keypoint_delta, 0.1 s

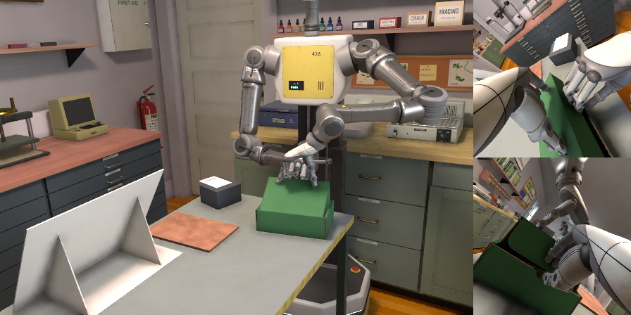R 191 538 1335, -25 73 -64, -27 -69 -67, 19, tips 16 32 134, 25 68 136, 7 67 135, -12 69 131. L 173 492 1280, 0 100 0, 95 0 -31, 74, tips 9 10 133, 16 -113 134, 7 -47 80, -11 -44 71. Base. Camera 637, -1 30 96, 100 5 0

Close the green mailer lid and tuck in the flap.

R499504498507512515503510506t500499500i499501499m500502501r500500500 L502511507496499500504500498t500499500i501498499r500500500 B500500500
